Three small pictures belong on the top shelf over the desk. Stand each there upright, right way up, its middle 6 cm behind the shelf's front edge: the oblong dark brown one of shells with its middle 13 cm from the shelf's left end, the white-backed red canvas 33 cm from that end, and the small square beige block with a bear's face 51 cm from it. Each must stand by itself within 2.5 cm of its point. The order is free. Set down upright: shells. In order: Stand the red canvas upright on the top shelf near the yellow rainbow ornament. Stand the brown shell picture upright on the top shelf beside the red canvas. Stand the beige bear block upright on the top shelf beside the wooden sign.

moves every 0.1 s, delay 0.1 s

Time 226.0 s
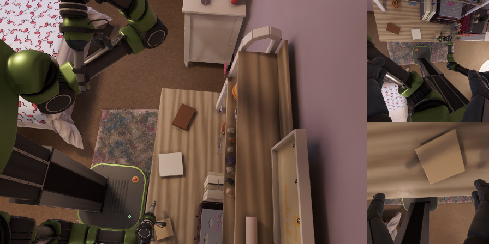C569 R461872256507600501496502400126t500408635i512590637m488590637e376789241 L440662351509595470486472405126t500588637i512413638m488413638e467692407

R504493564501497491500t500496497 L528541499485495503500
R501493564501498489500 L531543499486495503500
R499493565501499487500 L534545499486495504500
R499493565501499486500 L536547498487495505500
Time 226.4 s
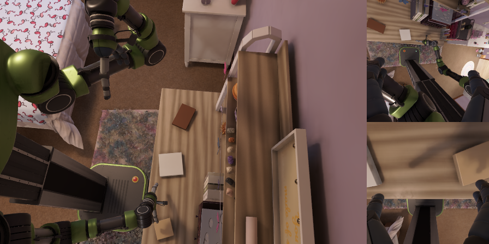C569 R464869279516599501501501400126t500407633i512592634m488592634e376789238 L451676351509588454493454411126t500588637i512413638m488413638e464719406

R499494564501498486500 L536547497486495506500
R500494564501497486500 L535546497486495505500
R501494564501496488500 L532544497486495505500
R501496564501495490500 L529541497486494504500
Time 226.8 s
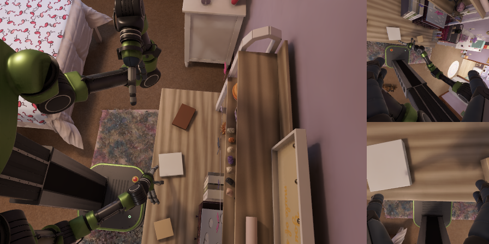C569 R464866302532595501503500400126t500406633i512593634m488593634e379789237 L465692350506579439502439421126t500588637i512413638m488413638e457746396

R503503557501495492500 L523533498488494503500
R506513545501496495500 L517524499490494501500
R508518529 L509515499494496500500
R508518514500499499500
